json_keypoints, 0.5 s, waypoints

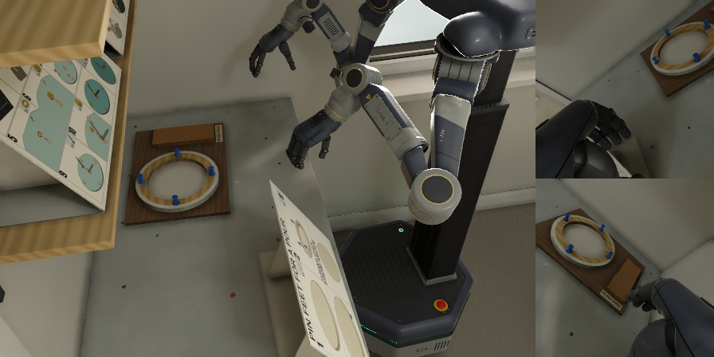R 401 -262 245, 0 0 -100, 100 0 0, 96, tips 15 -12 123, 21 105 125, 4 106 126, -13 107 122, -29 104 102. L 401 149 246, 0 0 -100, -100 1 0, 45, tips 15 -17 124, 21 -77 125, 4 -77 125, -13 -77 121, -27 -79 109. Base. Camera 656 1070 1088, -11 -71 -69, -98 21 -5
{"right": {"points": [400.6, -262.2, 365.0, 342.6, -261.9, 245.0, 458.6, -261.9, 245.1], "thumb": [14.7, -11.9, 123.1], "index": [20.7, 104.7, 124.5], "middle": [4.2, 105.9, 125.7], "ring": [-12.6, 106.6, 122.0], "little": [-28.5, 104.3, 102.3]}, "left": {"points": [401.0, 148.7, 366.4, 368.6, 149.2, 246.4, 433.5, 148.8, 246.4], "thumb": [15.3, -17.1, 124.4], "index": [21.1, -77.1, 125.4], "middle": [3.8, -76.9, 125.0], "ring": [-12.8, -77.0, 121.4], "little": [-27.4, -78.9, 109.4]}, "base": [0.0, 0.0, 0.000]}

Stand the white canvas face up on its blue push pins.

{"right": {"points": [401.3, -261.7, 365.3, 342.7, -261.4, 245.6, 458.7, -262.1, 245.0], "thumb": [14.8, -11.4, 123.1], "index": [20.8, 106.3, 124.3], "middle": [4.1, 106.1, 125.6], "ring": [-12.5, 106.7, 121.9], "little": [-28.5, 104.3, 102.4]}, "left": {"points": [401.1, 148.8, 366.6, 368.5, 148.7, 246.5, 433.9, 148.7, 246.6], "thumb": [15.4, -17.1, 124.4], "index": [20.9, -77.3, 125.2], "middle": [4.1, -76.2, 125.0], "little": [-27.2, -78.8, 109.3]}, "base": [1.1, 1.7, -0.060]}
